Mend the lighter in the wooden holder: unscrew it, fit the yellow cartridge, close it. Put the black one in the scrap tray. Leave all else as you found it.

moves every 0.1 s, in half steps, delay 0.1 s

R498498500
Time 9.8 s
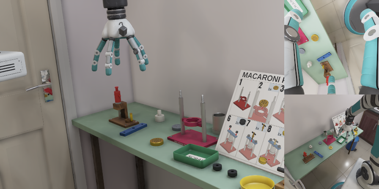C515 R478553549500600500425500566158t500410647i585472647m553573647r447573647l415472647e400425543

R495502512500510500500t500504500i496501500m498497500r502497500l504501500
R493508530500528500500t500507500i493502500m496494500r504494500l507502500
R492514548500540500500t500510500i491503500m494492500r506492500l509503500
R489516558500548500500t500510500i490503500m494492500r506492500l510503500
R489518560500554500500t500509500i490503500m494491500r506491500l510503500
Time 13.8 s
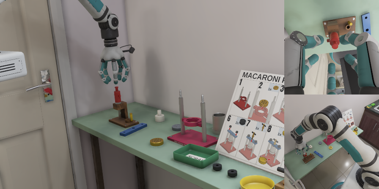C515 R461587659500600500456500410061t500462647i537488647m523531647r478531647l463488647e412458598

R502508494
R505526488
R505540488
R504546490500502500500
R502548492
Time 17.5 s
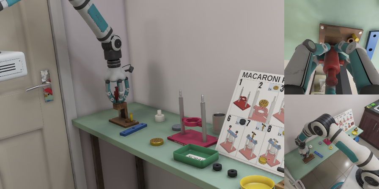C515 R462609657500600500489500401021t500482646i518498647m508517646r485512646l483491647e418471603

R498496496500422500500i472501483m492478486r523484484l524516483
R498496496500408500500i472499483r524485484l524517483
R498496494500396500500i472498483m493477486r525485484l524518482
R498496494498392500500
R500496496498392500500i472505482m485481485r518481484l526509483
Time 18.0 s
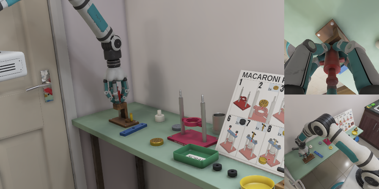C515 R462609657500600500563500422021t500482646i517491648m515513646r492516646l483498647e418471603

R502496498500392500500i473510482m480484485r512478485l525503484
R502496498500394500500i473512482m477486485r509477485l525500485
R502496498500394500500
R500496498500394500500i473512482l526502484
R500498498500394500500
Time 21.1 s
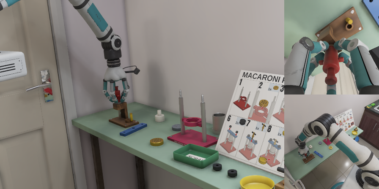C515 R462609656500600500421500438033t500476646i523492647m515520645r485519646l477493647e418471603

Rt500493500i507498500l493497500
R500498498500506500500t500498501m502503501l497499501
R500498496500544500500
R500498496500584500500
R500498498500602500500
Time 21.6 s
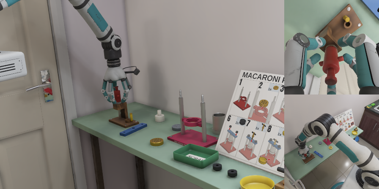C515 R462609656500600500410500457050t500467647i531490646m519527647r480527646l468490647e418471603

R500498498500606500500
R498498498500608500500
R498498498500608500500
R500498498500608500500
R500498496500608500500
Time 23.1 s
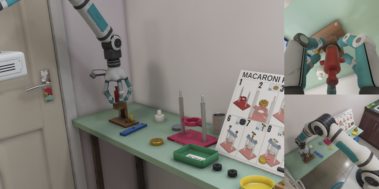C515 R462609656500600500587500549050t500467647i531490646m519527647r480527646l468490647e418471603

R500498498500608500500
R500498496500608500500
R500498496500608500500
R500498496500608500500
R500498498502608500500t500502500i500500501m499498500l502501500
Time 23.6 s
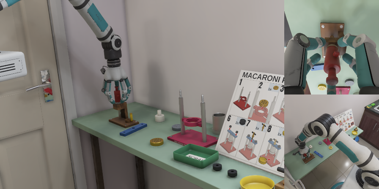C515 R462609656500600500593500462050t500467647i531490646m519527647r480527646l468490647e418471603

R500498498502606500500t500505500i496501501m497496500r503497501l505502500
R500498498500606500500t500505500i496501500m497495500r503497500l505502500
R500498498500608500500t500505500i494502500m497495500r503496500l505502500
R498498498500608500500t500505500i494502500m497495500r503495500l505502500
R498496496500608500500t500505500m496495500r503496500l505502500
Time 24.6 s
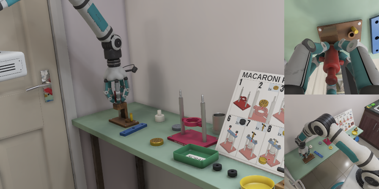C515 R462608657500600500455500411026t500479647i520494648m512516648r487518647l480494648e418471603

R500500496500482500500r503495500
R500500498500454500500r503495499
R500498498500424500500t500506497i491503496m495492496r504496497l509503496
R500498498500404500500t500511495i485505493m491486493r508491493l515506493
R500498498500396500500t500513494i481505491m489484491r510489491l518507491
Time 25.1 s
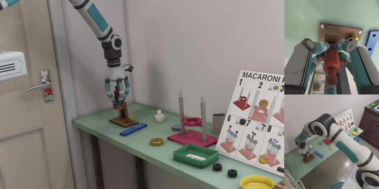C515 R462609656500600500494500400023t500479647i519494647m511516647r489514647l482493647e418471603

R500498498502392500500t500513493i480505489m489483489r511487490l519507489
R500498498502392500500t500514493i479506488m488481488r512486489l520507488
R498498498500392500500t500514492i478506487m488480486r512485488l521507487
R498498498500392500500
R498498498500392500500m488480487
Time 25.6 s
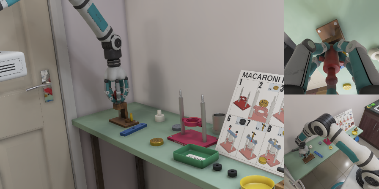C515 R462609657500600500580500441021t500481646i518494647m510515647r489514646l482495647e418471603

R498498496500392500500
R498498496500392500500
R498498496500392500500
R498498496500392500500
R498498496498392500500
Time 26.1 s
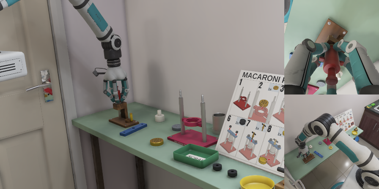C515 R462608657500600500594499535021t500481646i518494647m510515647r489515646l482495647e418471603

R498498496498392500500
R498498496500392502500
R498498496500392502500m489479487l521507488
R498498496500392500500
R498498496500392500500
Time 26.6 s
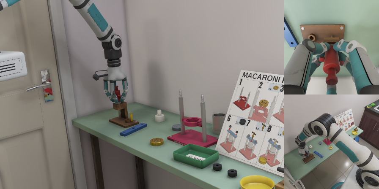C515 R462608657500600500521500598021t500481646i518494647m510515647r489515646l482495647e418471603

R498498494500392500500
R498498494500392500500
R498498494498392500500
R500498496498392498500
R500498496500392500500
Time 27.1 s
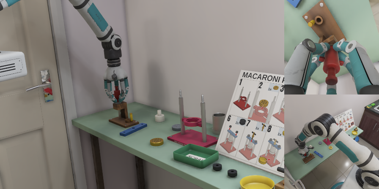C515 R462608657500600500429500571021t500481646i518494647m510515647r489515646l482495647e418471603

R500498494500392500500
R500498494500392500500
R500498496500392500500
R500498496500392500500
R500498496500394500500t500513493i480507488m490481487r512486489l520506488
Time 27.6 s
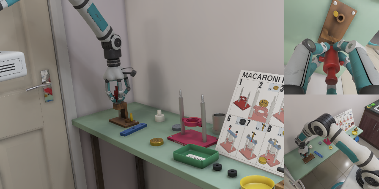C515 R462608657500600500402500479021t500480646i518494647m510515647r489514646l482495647e418471603

R500498496500420500500t500506497i490503495m495490495r506493495l510503495
R500498496500462500500t500500499i499500500m499500500r500500501l500501500
Rt500499500i501500500m500501500r500501500l499500500
Rm501501500r500501500
Rt500500499i501500499r500501499l500500499
Rt500499499m501501499r500501499l499500499
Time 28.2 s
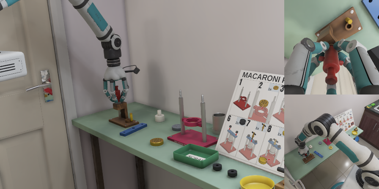C515 R462608656500600500422500438025t500478647i520493647m511517648r488516647l480494648e417471603

Rt500495499i505498499m504504499r497504499l495499499
Rt500491500i509497500m508509499r495507500l490497499
Rm507508500r495507501
Rt500496501m504505500l495498500
R500496498502502500500
R500496498502532500500
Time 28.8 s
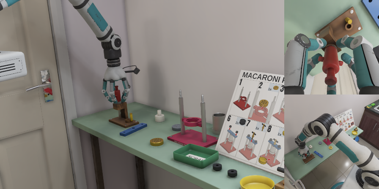C515 R462608656500600500421500438044t500469646i529491647m518525647r483523647l471491646e418470603

R500498498500574500500
R500498498500600500500r500501500
R500498498500606500500
R500498498500606500500
R500498498500608500500
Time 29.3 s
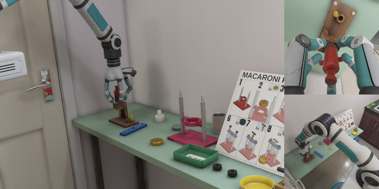C515 R462608656500600500400500498044t500470647i529490647m518525647r483524647l471491646e418470603

R500498498500608500500
R500498496500608500500
R500498496500608500500
R500498498500606500500
R500498498500606500500
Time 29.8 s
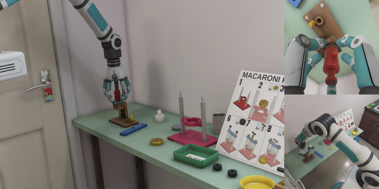C515 R462608656500600500453500588044t500470647i529490647m518525647r483524647l471491646e418471603

R500498498500608500500
R500498496502608500500
R500498496502608500500
R500498498500608500500
R500498498500608500500
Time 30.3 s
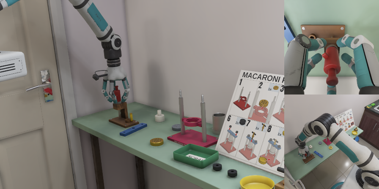C515 R462608656500600500539500592044t500470647i529490647m518525647r483524647l471491646e418470602

R498498498500606500500
R500498496500606500500
R500498498500608500500
R500498498500608500500
R500498498500608500500
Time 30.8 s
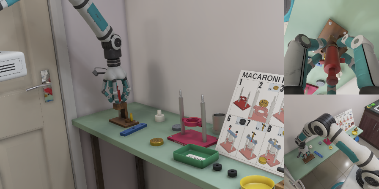C515 R462608656500600500598500517044t500470647i529490647m518525647r483524647l471491646e418471603

R500498496502608500500
R500498496502608500500
R500498498500606500500
R500498498500606500500
R498498498500608500500t500504500i496502500m498497500r502497500l503500500
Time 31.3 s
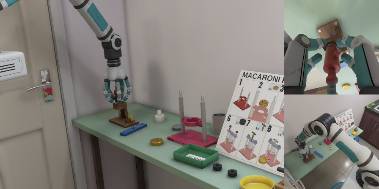C515 R462608656500600500568500427044t500470647i529490647m518525647r483524647l471491646e418471603

R500498496500608500500t500505500i494502500m497496500r503495500l504501500
R500498498500608500500t500505500m497496500l505501500
R500498498500608500500t500505500i494502499m497496500r503495500l505501500
R498498498500590500500t500505500i494502499m497496500r503495500l505501500
R500498496500548500500t500505500i494502500m497496500r504495500l505502500
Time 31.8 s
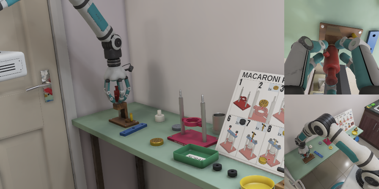C515 R462608657500600500476500403034t500475647i523492647m515521647r485520647l476492647e418471603

R500498496500514500500t500505500m497495500r504495500l505502500
R500498496500502500500t500501500i500500499m497495500r504495500l505502500
R500498498500490500500i501500499m497495500r501499499l503501500
R500498496500462500500t500504498i495502498m498497498r503496497l503501498
R500498498500432500500t500510496i487504495m494492495r507490494l510503495
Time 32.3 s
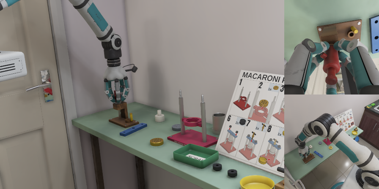C515 R462608657500600500457500410024t500478648i521493647m512516648r489515648l481493647e418471603

R500498498500410500500t500513494i483505492m491488491r510487491l514505492
R500498498502396500500r511487491
R498498496502392500500t500513493i483505491m491486490r512486490l515506491
R498496496500392500500t500514493i482505490m491484490r513484489l517506490
R498496496500392500500t500515492i480506488m490483488r514483487l518507489
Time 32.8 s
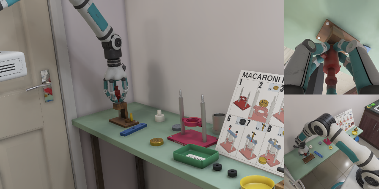C515 R462608657500600500546500411021t500480647i518494647m510515646r489514647l482494646e418471603

R498496496500392500500l518506489
R498496496500392500500
R498496496500392502500r513483488
R500496496500392502500
R498496496500392500500
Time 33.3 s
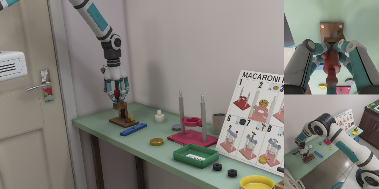C515 R462608657500600500598500480021t500481647i518494647m511516646r489515647l482495646e417470603

R498496496500392500500
R498496496500392502500
R498496496500392502500
R498496496500392500500
R498496496500392500500
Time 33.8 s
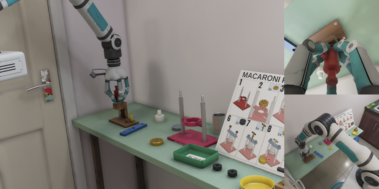C515 R462608657500600500570500572021t500481647i518495646m510516646r489515647l482495646e418470602

R498496496500392500500
R498496496498392500500
R498496496498392500500i479506488m491482489
R500496496500392500500
R500496496500392500500
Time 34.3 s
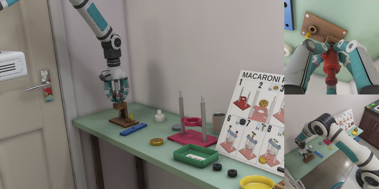C515 R462608657500600500478500597021t500481647i518495646m510516646r489515647l482495646e417470602

R500496496498392500500
R500494496498392500500
R500494496500392500500
R500494496500394500500
R500492496500394500500
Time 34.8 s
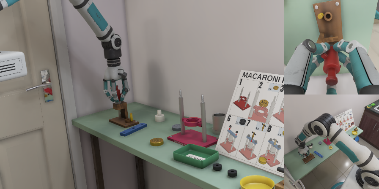C515 R462608657500600500406500534021t500481647i518494647m510516646r489515647l482495646e418470602

R500492496500392500500
R500492496500392500500
R500490496500408498500
R500492496500448498500
hold
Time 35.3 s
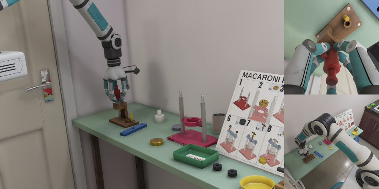C515 R462608657500600500417500444021t500481647i518494647m510515646r489514647l482494646e417470602

hold
R500494496t500512494i482506490m492484491r511485490l515505492
R500496496t500505498i492502496m497493497r505494496l507502497
Rt500499500i501500500m500501500r500501500l499500500
R500498496502500500500
Rm501501500r500501500
